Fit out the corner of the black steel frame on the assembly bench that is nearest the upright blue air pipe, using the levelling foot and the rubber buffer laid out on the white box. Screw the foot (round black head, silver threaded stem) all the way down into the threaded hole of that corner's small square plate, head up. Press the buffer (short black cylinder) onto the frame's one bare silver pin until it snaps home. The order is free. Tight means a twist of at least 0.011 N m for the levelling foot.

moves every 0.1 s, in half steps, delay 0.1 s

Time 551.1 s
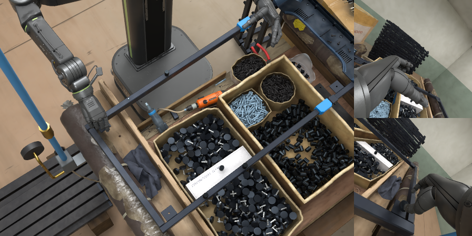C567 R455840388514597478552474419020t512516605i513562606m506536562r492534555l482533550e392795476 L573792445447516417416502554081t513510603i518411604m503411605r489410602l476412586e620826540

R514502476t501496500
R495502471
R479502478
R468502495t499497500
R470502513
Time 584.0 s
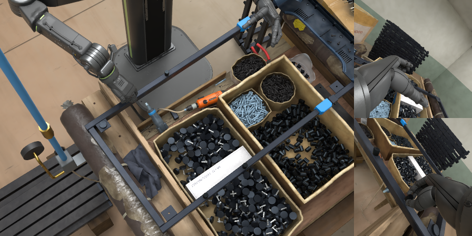C567 R472842414500600500585500448008t513528604i521549605m505548605r492536547l482535543e394789471 L573792445447516417416502554081t513510603i518411604m503411605r489410602l476412586e620826540

R500504502
R500504502
R500502502
hold
hold
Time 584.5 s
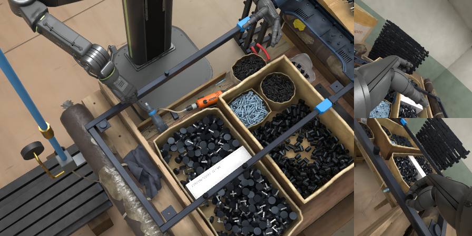C567 R472844414500600500585500448008t513528604i521549605m505548605r492536547l482535543e394789470 L573792445447516417416502554081t513510603i518411604m503411605r489410602l476412586e620826540

R499502504t502513496i498493498m500495498
R499504504m500494498l500500501
Rt500505499i499497499m500498499l500500501
R502502502t499499500i500501500m500501500l500500499
Rt499498500m500502500l500500499
Rt500498500i500502500m500502500
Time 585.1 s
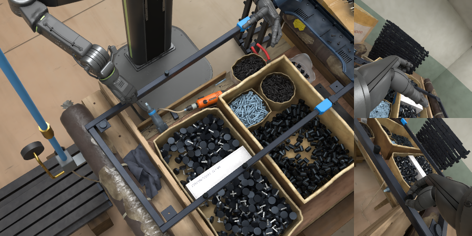C567 R472844414500600500585500448010t513527605i521550606m506548605r492536547l482535543e394789471 L573792445447516417416502554081t513510603i518411604m503411605r489410602l476412586e620826540

Rt500498500i500503500m500503500
Rt500495500i500506500m500508500r500499501l500500501
Rt500490500i500510500m500512500r500500503l501499504
Rt500493500r500499504
Rl501499505
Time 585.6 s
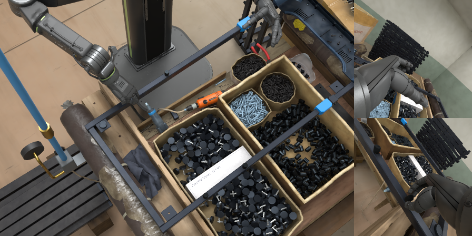C567 R472844414500600500585500448023t512521605i521557606m506557605r492536548l482534544e394789470 L573792445447516417416502554081t513510603i518411604m503411605r489410602l476412586e620826540

Rr500498503l500499503
Ri499501500r500499504l500499503
Rr500499504
R499488504r500500502
R502478502r500500501l500500501
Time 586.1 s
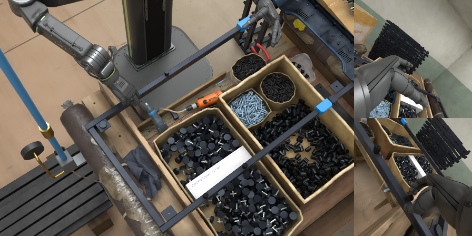C567 R472844414500600500585500448033t512517605i520562606m506562605r492534554l482533549e394789470 L573792445447516417416502554081t513510603i518411604m503411605r489410602l476412586e620826540

R506468499497500495500
R513464492494500489500
R520470489490500484500
R522480487489500482500
R518494489490500484500
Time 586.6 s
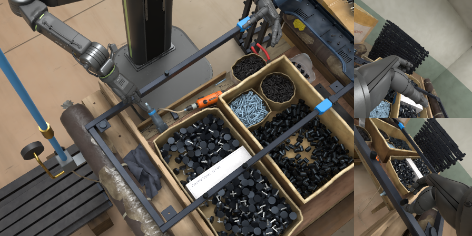C567 R474839413504600497585495448033t512517605i520562606m506562605r492534555l482533550e394789471 L573792445447516417416502554081t513510603i518411604m503411605r489410602l476412586e620826540

R513508494494500489500
R507514497
R502516500
R500516500
R498516502
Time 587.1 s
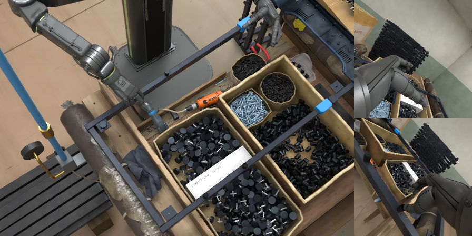C567 R477840411511599493585487448033t512517605i520562606m506562605r492534555l482533550e394789471 L573792445447516417416502554081t513510603i518411604m503411605r489410602l476412586e620826540

R498520500
R498524498
R498524498t501498500
R498528498t501498501
Rt501497501
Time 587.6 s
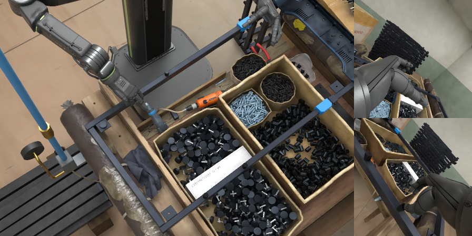C567 R476841412511599493585487448032t512518604i520562606m506562605r492534555l482533550e394789470 L573791445447516417416502554081t513510603i518411604m503411605r489410602l476412586e620826540

R500528498
R501528496t501496502
R501528496t501495502
Rt501494503
hold
Rt501493503
Rt502492502
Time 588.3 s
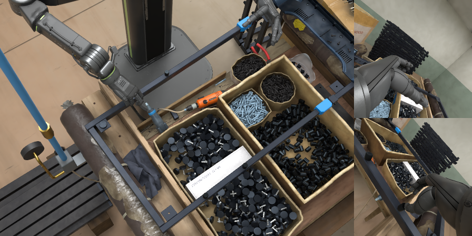C567 R476841412510599493585488448030t512519604i520562606m506562605r492534555l482533550e394789470 L573791446447516417416502554081t513510603i518411604m503411605r489410602l476412586e620826540

R501528496t501497501i500497499m500498500
R500516498t501501500
R498504502t501507499i500495499m500496499r500500498l501501498
R493498507503500505500t502510498i500495499m500495498
R486494514506500511500t501510498i500495499r500500497
R483498520510500516500t500496501i500502501m500502501r500500502l500500501e502500500
R480506521509500518500m500503502r500500502
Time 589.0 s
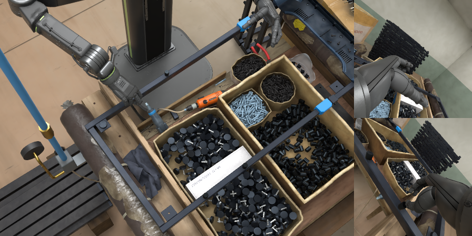C567 R475841412508600495585491448016t513527602i520556604m506557603r492534553l483533548e394789471 L573792444447516417416502554081t513510603i518411604m503411605r489410602l476412586e620826540

R485518518508500513500
R492526511
R497522506
hold
hold
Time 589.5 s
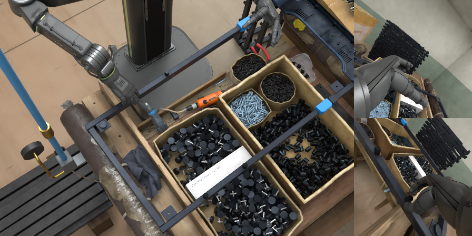C567 R472844415500600500585500448027t512519604i520559605m506560605r492534555l482533550e394789470 L573791445447516417416502554081t513510603i518411604m503411605r489410602l476412586e620826540

Rt500503500i500497500m500497500
Rt500505500i500495500m500495500
Rt500505500i500495500m500495500
Rt500504500i500495500m500495500
Rt500504500i500495500m500495500
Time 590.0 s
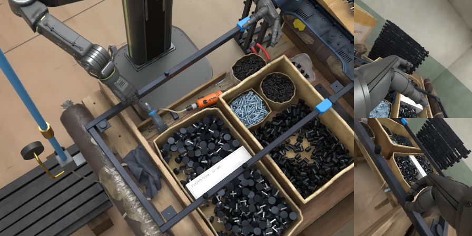C567 R472845415499600500585501448019t513523604i520555605m506555605r492534555l482533550e394789470 L573792445447516417416502554081t513510603i518411604m503411605r489410602l476412586e620826540

Rt500504500i500495500m500494500
Rt500504500i500494500m500494500
Rt500499500i500494500m500499500
Rt500504499i500498499m500497498
Rt501509497i499497498m499495497r500500499l500500499
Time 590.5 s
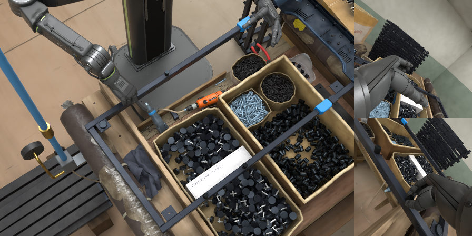C567 R472845415500600500585501448011t513526605i520549606m506550606r492534555l482533550e394789470 L573792445447516417416502554081t513510603i518411604m503411605r489410602l476412586e620826540

Rt501512496m499494497r500500497l500500498
Rt501509497m500496498
Rt500507498l501500498
R500496502m500495498r500500498l501500498
R500492502r500500498
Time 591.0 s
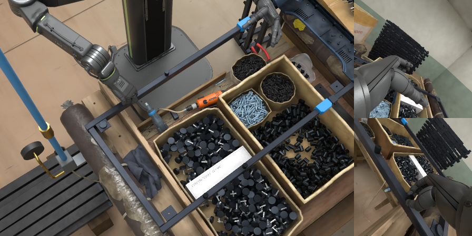C567 R472845415499600500585501448009t513528604i520549605m506550605r492534552l482533547e394789470 L573792445447516417416502554081t513510603i518411604m503411605r489410602l476412586e620826540

hold
Rr500500498l500500498
Rt500508498i499495499r500500498
Rt500510497i499495498m500494497l500500498
Rt500511496i499494497r499501498l500501499
Rl500501499
R499498504i499494498
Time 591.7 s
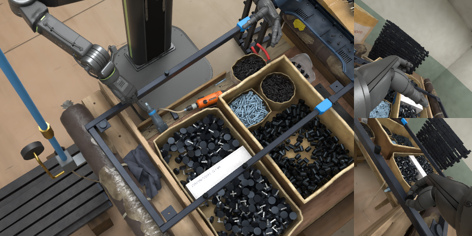C567 R472844415499600500585501448009t513528604i520549605m506550605r491534548l482534544e394789470 L573792445447516417416502554081t513510603i518411604m503411605r489410602l476412586e620826540

Rt500510497r500501499l500501499
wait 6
Ri499495498r500501500
Rt500505499i499497499m500497499
Rt500499500i500501500m500501500r500499500
Rr500499500
Rt500498500i500502500m500501500
Rt500498500i500502500m500502500
Rt500497500i500503500m500503500
Rt500494500i500507500m500507499r500499503l500499501
R502500502l500498505
Rm500503500r500499506l500499503
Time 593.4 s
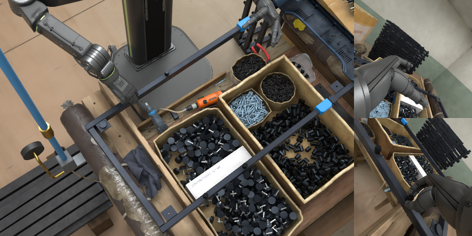C567 R472844415499600500585501448019t513524604i520554605m506555606r492535548l482535543e394788471 L573792445447516417416502554081t513510603i518411604m503411605r489410602l476412586e620826540

hold
R500490502l501499502
R500474502r500500502l501499503
R500450500498502498500
R500426498497502495500t500499500m500501500r500500501
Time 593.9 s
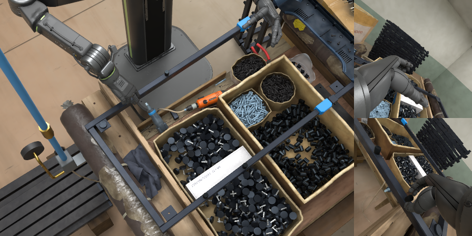C567 R472843415499600500585501448026t513520604i520559605m506559605r492533554l482533548e394788471 L573792445447516417416502554081t513510603i518411604m503411605r489410602l476412586e620826540

R494416489492504489500t500494500i500506500m500506500r500500501l500500501
R486418475485504477500t500488500i500512500m499512500l500500501
R479430464479506468500
R476440460474508461500
R475448455472508461500
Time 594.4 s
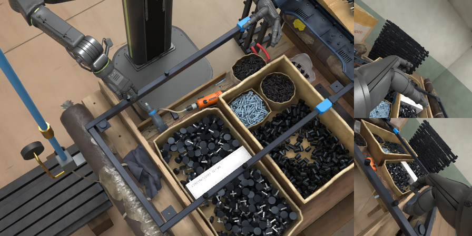C567 R471828410512599492583486446047t513510604i520569605m505570606r492533555l482533550e392789477 L573792445446516417416502554081t513510603i518411604m503411605r489410602l476412586e620826540

R475452455470508459500
R476458458472508461500
R480462462475508466500
R483470469480508473500
R487476478485506479500
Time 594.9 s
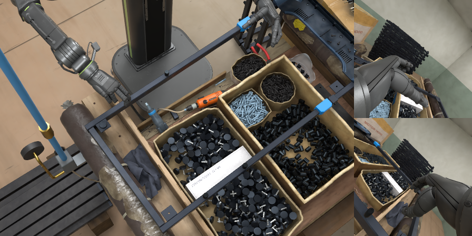C567 R467820402534591475574458447050t513508604i520570605m505571606r492533555l482533550e390794483 L573792445447516417416502554081t513510603i518411604m503411605r489410602l476412586e620826540

R492484487490504486500
hold
hold
R500498502
hold
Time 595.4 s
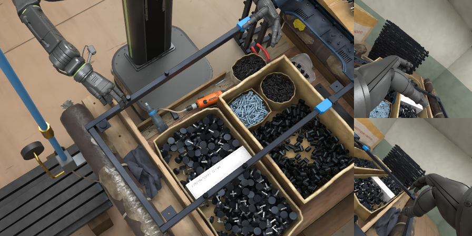C567 R466817398542585468567447448050t513508604i520570605m505571606r492533555l482533550e390797484 L573792445447516417416502554081t513510603i518411604m503411605r489410602l476412586e620826540

hold
hold
hold
hold
hold
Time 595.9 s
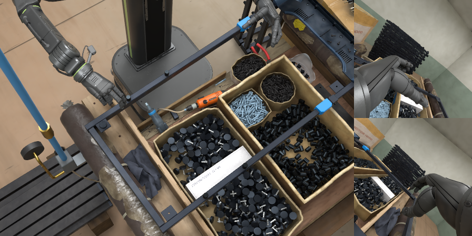C567 R466817398542585468567447448050t513508604i520570605m505571606r492533555l482533550e390797484 L573792445447516417416502554081t513510603i518411604m503411605r489410602l476412586e620826540

hold
hold
hold
hold
hold
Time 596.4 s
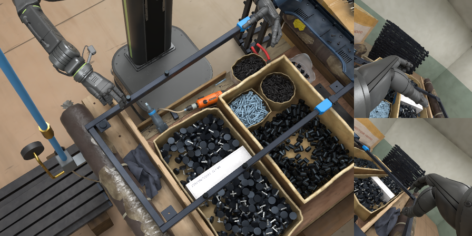C567 R466817398542585468567447448050t513508604i520570605m505571606r492533555l482533550e390797484 L573792445447516417416502554081t513510603i518411604m503411605r489410602l476412586e620826540

done
